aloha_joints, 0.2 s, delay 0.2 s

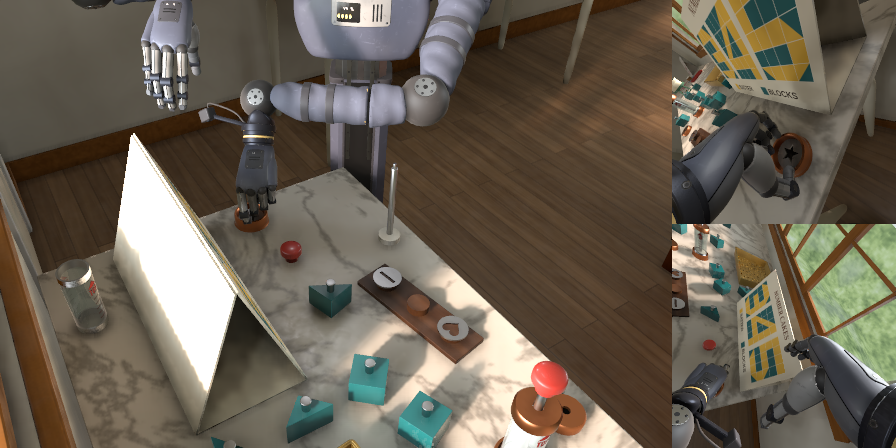R joints 83 71 -56 128 74 -92 53, 460 -280 304, 0 0 -100, 100 0 0, 96, tips 15 -12 123, 21 106 124, 4 106 125, -13 107 122, -28 104 102. L joints 62 -14 -92 79 25 -92 93, 449 -199 22, 0 0 -100, -100 -1 0, 30, tips 16 -16 107, 16 -78 108, 6 -44 68, -10 -41 61, -22 -40 55. Torso joints 738. Base. Camera 1362 23 787, -76 -5 -65, -6 100 0
[1.074, -0.243, -1.605, 1.384, 0.436, -1.611, 1.629, 0.31, 0.016, -0.016, 0.107, 0.016, -0.078, 0.108, 0.006, -0.044, 0.068, -0.010, -0.041, 0.061, -0.022, -0.040, 0.055, 1.452, 1.232, -0.984, 2.230, 1.298, -1.600, 0.927, 1.00, 0.015, -0.012, 0.123, 0.021, 0.106, 0.124, 0.004, 0.106, 0.125, -0.013, 0.107, 0.122, -0.028, 0.104, 0.102, 0.738, 0.000, 0.000, 0.000]

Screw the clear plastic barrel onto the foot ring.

[1.098, -0.243, -1.574, 1.413, 0.454, -1.650, 1.615, 0.32, 0.016, -0.016, 0.107, 0.016, -0.078, 0.108, 0.006, -0.044, 0.074, -0.010, -0.040, 0.064, -0.021, -0.039, 0.059, 1.452, 1.232, -0.984, 2.231, 1.298, -1.600, 0.927, 1.00, 0.015, -0.012, 0.123, 0.021, 0.106, 0.124, 0.004, 0.106, 0.125, -0.013, 0.107, 0.122, -0.028, 0.104, 0.102, 0.738, 0.000, 0.000, 0.000]
